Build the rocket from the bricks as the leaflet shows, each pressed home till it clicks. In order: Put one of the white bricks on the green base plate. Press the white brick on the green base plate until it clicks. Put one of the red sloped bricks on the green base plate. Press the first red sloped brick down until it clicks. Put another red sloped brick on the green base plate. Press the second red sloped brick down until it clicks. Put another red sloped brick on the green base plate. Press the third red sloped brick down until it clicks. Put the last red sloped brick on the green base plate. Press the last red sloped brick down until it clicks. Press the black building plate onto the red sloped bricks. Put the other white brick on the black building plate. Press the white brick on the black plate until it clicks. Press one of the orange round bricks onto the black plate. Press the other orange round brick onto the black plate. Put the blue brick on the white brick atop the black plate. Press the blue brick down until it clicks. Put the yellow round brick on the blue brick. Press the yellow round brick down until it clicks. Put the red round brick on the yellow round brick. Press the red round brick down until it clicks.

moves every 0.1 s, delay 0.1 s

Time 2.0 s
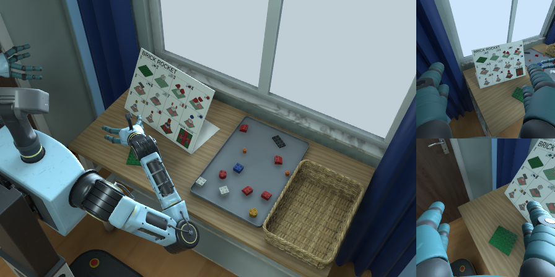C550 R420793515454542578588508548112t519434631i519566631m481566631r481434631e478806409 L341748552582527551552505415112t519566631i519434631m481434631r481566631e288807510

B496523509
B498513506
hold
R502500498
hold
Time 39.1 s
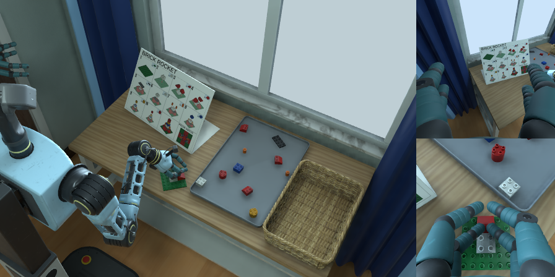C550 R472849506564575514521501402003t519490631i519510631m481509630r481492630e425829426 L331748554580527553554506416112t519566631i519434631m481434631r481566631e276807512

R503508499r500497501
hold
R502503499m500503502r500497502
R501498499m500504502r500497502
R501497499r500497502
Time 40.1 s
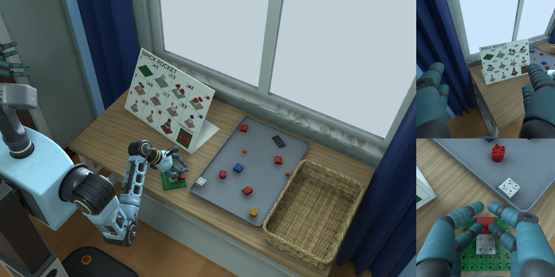C550 R472848506564575514521500402004t519490631i519510631m481512632r481489632e425829426 L331748554580527553554506416112t519566631i519434631m481434631r481566631e276807512

R501503499
R501506499
R501508499
R501508499
R501507499
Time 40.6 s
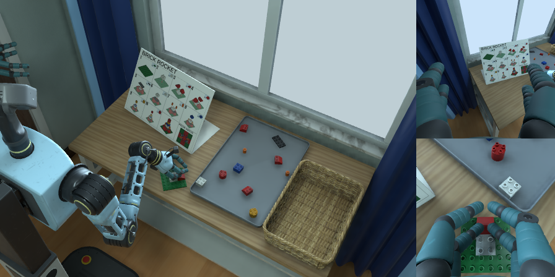C550 R473850506564575514521500402004t519490631i519510631m481510631r481490631e425829426 L331748554580527553554506416112t519566631i519434631m481434631r481566631e276807512

Rm500500501r500500501
R500501499
R500496499
R500495499
hold
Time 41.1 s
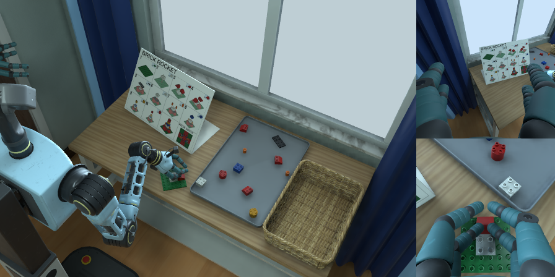C550 R473850506564576514521501402004t519490631i519510631m481510631r481490631e424829426 L331748554580527553554506416112t519566631i519434631m481434631r481566631e276807512

hold
hold
hold
hold
hold
hold
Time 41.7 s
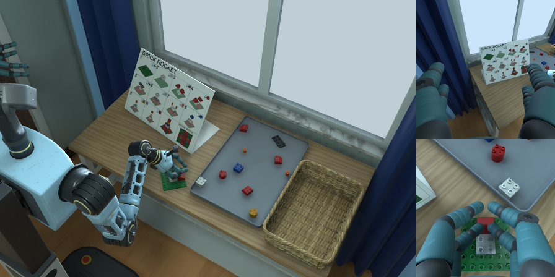C550 R473849506564575514521500402004t519490631i519510631m481511631r481490631e424829426 L331748554580527553554506416112t519566631i519434631m481434631r481566631e276807512

hold
R501500499
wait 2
R502488497500498500500t500488500i500511500m500511500r500489500e506499500
R505477493500496500500t500481500i500519500m500519500r500481500e510499497
R514473485500489500500
R522479478500483501500
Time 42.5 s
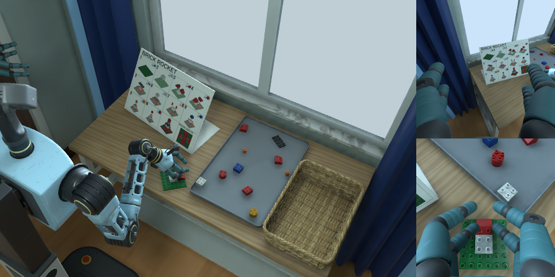C550 R474844505564575516524500403028t519477631i519522631m481522632r481478632e426828426 L331748554580527553554506416112t519566631i519434631m481434631r481566631e276807512

R528486472500478501500
R529490470500476500500
R529492470500476500500e523488450
R529494470500476500500
R529494470499476500500
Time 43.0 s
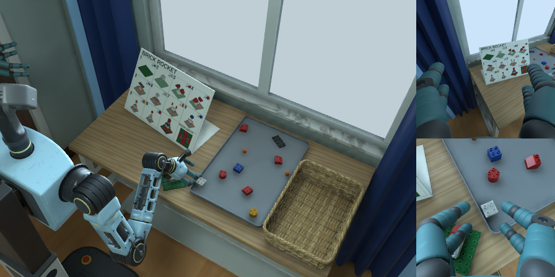C550 R485839494554576535554500416042t519471631i519529631m481529631r481471632e434826409 L331748554580527553554506416112t519566631i519434631m481434631r481566631e276807512

R529494470500476500500
R529494470500476500500
R529495471500476501500
R528496470500476501500
R528496470500476501500
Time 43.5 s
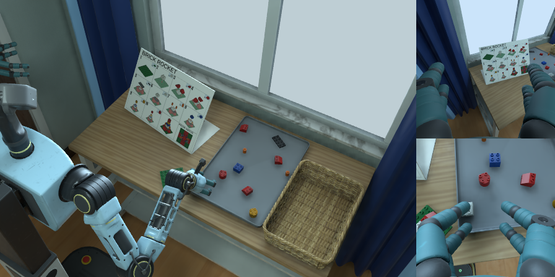C550 R497837482538577552581500441042t519471631i519529631m481530631r481471632e442817390 L331748554580527553554506416112t519566631i519434631m481434631r481566631e276807512

R528496470500476500500
R528496471500476500500
R528497471499476500500
R528497471499476500500
R528498471499476500500
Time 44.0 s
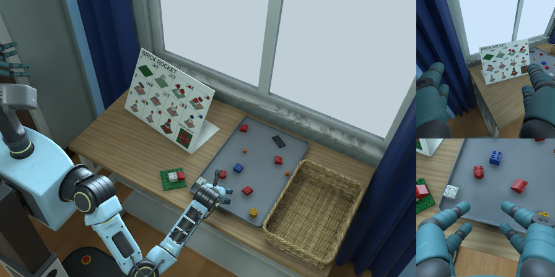C550 R509835470517577561596500473042t519471631i519529631m481530631r481471632e449808380 L331748554580527553554506416112t519566631i519434631m481434631r481566631e276807512

R526498472500477500500
R521502476500481500500
R515506482500486500500
R508507490500492500500
hold
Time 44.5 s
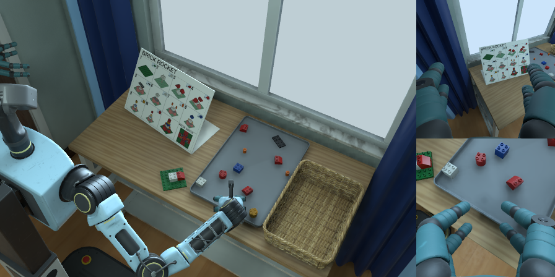C550 R518836460498577564600501502042t519471631i519529631m481530631r481471632e456802381 L332748554580527553554506416112t519566631i519434631m481434631r481566631e276807512

hold
hold
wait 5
R499497500 L499497499
R499491500e501489498 L499491499e500491500
R499481499e501480498 L499482499e500482500
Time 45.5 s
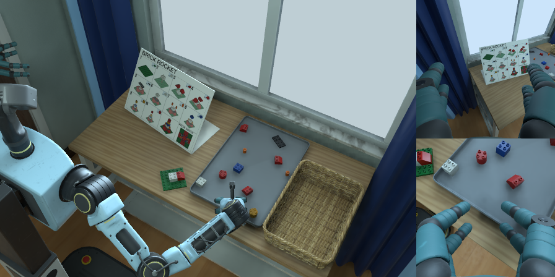C550 R519837459497577563600501504042t519471631i519529631m481530631r481471632e457802382 L332747554580527553554506416112t519566631i519434631m481434631r481566631e276807512

R499474499e501473499 L499474499e500475500
R499471499e500473500 L499471499e499472501
R499473499e500474500 L499474499e500474500
R499480500e500479501 L499481500e502481498
hold
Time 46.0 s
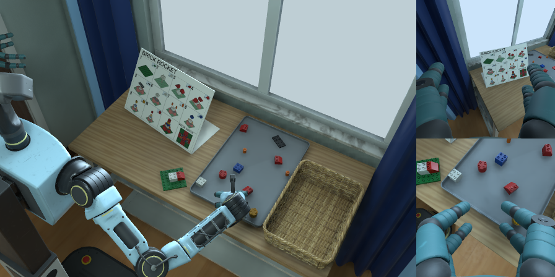C550 R519826459497577563600501504042t519471631i519529631m481530631r481471632e458792381 L332737554580527553554506416112t519566631i519434631m481434631r481566631e276797512

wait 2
L499499499
R499499499
hold
B500499501
B499495506
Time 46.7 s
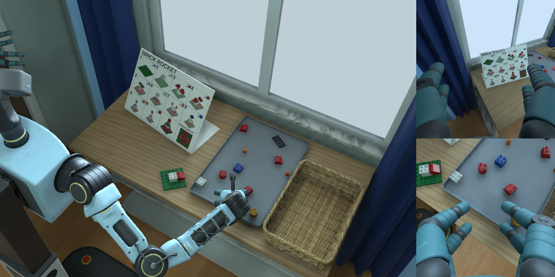C550 R519825459497577563600501504042t519471631i519529631m481530631r481471632e457789381 L332735554580527553554506416112t519566631i519434631m481434631r481566631e276794512

B497488515
B495480524
B494472533
B493465541
B492458549
